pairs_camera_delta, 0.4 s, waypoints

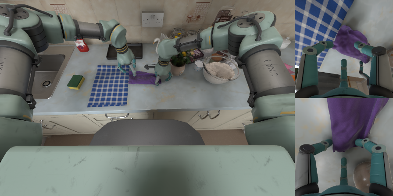R 85 -121 709, -1 45 89, 50 -77 39, 66, tips 0 -41 146, 36 20 146, -36 21 147. L -101 -171 668, 14 45 88, 46 -82 34, 61, tips 0 38 147, 34 -19 146, -34 -19 147. Base. Head 0 60. Camera 1485, 0 -50 -87

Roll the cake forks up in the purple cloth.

R: position x=+1 y=+5 z=+6 grip=+1 thumb thumb_x=+0 thumb_y=+0 thumb_z=+0 index index_x=+0 index_y=+0 index_z=+0 middle middle_x=+0 middle_y=+0 middle_z=+0 | L: position x=+0 y=+0 z=+0 grip=+1 thumb thumb_x=+0 thumb_y=+0 thumb_z=+0 index index_x=+0 index_y=+0 index_z=+0 middle middle_x=+0 middle_y=+0 middle_z=+0 | base forward=+0 left=+0 turn_left=+0.0
